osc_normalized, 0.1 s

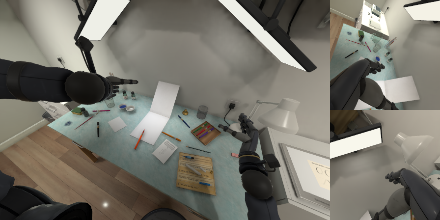R 502 -190 369, 80 60 4, 59 -80 12, 96, tips 15 -12 123, 21 106 124, 4 106 125, -13 107 122, -28 104 102. L 500 274 491, 86 -33 -39, -20 -92 32, 96, tips 15 12 123, 21 -106 124, 4 -106 125, -13 -107 122, -28 -104 102. Base. Head 13 42. Camera 133 20 718, 72 16 -67, 22 -98 0

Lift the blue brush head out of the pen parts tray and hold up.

[-0.003, -0.004, -0.001, 0.000, 0.000, 0.000, -1.00, 0.000, 0.000, 0.000, 0.000, 0.000, 0.000, 0.000, 0.000, 0.000, 0.000, 0.000, 0.000, 0.000, 0.000, 0.000, 0.000, 0.000, 0.000, 0.000, 0.000, 0.000, -1.00, 0.000, 0.000, 0.000, 0.000, 0.000, 0.000, 0.000, 0.000, 0.000, 0.000, 0.000, 0.000, 0.000, 0.000, 0.000, -0.002, 0.000, -0.003, 0.000, 0.000]
